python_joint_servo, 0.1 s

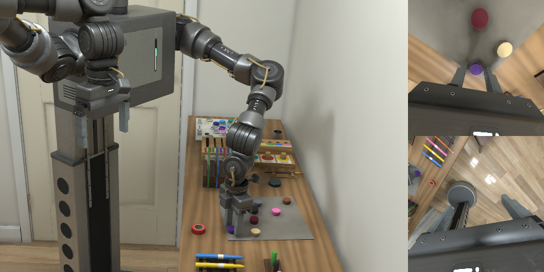R joints 147 54 -122 137 -78 33 167, 361 -349 406, 0 0 -100, 0 -100 0, 110. L joints 79 1 -116 80 -63 -7 56, 483 39 23, 0 0 -100, 91 -41 0, 40. Torso joints 822. Base. Camera 1106 -1029 833, -53 75 -39, 81 59 5
right.servo_j([2.561, 0.935, -2.138, 2.387, -1.362, 0.569, 2.919])
right.gripper.move(0.110)
left.servo_j([1.373, 0.018, -2.024, 1.398, -1.093, -0.118, 0.972])
left.gripper.move(0.040)
torso.move(0.822)
base.move(0.000, 0.000, 0.000)

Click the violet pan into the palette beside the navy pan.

left.servo_j([1.373, 0.017, -2.024, 1.397, -1.093, -0.118, 0.971])
left.gripper.move(0.000)
